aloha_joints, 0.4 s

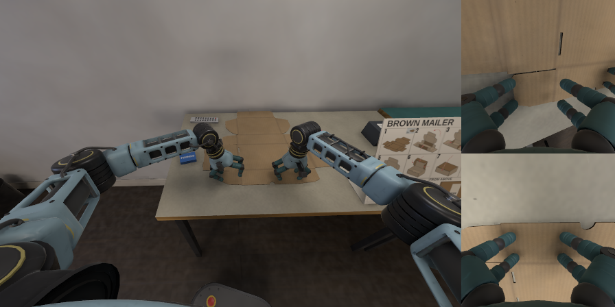R joints 74 15 -83 57 75 -84 -65, 576 -104 7, 0 -1 -100, -29 96 -1, 60, tips 19 -38 120, 19 38 120, -19 38 120, -19 -38 120. L joints 62 43 -74 93 -101 68 -28, 515 121 18, 11 -35 -93, 26 -89 37, 61, tips 19 38 120, 19 -39 120, -19 -39 120, -19 38 120. Torso joints 632. Base. Camera 128 22 554, 67 18 -72, 25 -97 0
[1.085, 0.752, -1.288, 1.628, -1.757, 1.194, -0.484, 0.54, 0.019, 0.038, 0.120, 0.019, -0.039, 0.120, -0.019, -0.039, 0.120, -0.019, 0.038, 0.120, 1.284, 0.270, -1.444, 0.996, 1.306, -1.461, -1.140, 0.54, 0.019, -0.038, 0.120, 0.019, 0.038, 0.120, -0.019, 0.038, 0.120, -0.019, -0.038, 0.120, 0.632, 0.000, 0.000, 0.000]

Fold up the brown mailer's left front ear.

[1.088, 0.752, -1.282, 1.633, -1.749, 1.194, -0.482, 0.53, 0.019, 0.038, 0.121, 0.019, -0.037, 0.120, -0.019, -0.038, 0.120, -0.019, 0.038, 0.120, 1.272, 0.268, -1.445, 0.985, 1.308, -1.449, -1.148, 0.55, 0.019, -0.037, 0.121, 0.019, 0.040, 0.120, -0.019, 0.039, 0.121, -0.019, -0.038, 0.121, 0.632, 0.000, 0.000, 0.000]
